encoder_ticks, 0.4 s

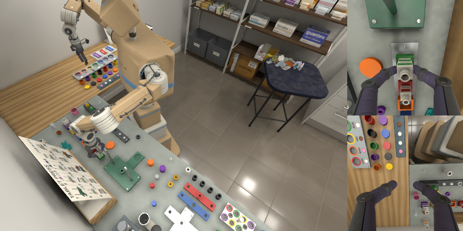R joints 142 60 -128 135 -80 22 53, 274 -367 300, 0 0 -100, -26 97 0, 32, tips 0 -25 146, 0 24 146. L joints 86 17 -124 75 -54 4 -7, 428 217 52, 2 0 -100, 93 36 2, 25, tips 0 21 146, 0 -21 146. Torso joints 614. Base. Camera 308 839 1081, -34 -50 -80, -85 52 4
3661,2736,590,3582,1142,2302,2652,32,0,-25,146,0,24,146,3029,2236,632,2907,1436,2090,1966,25,0,21,146,0,-21,146,614,0,0,2048

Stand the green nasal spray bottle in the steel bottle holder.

3491,2617,598,3530,1258,2189,2591,36,0,-27,146,0,26,146,3034,2238,634,2911,1432,2091,1968,29,0,24,146,0,-24,146,614,0,0,2048
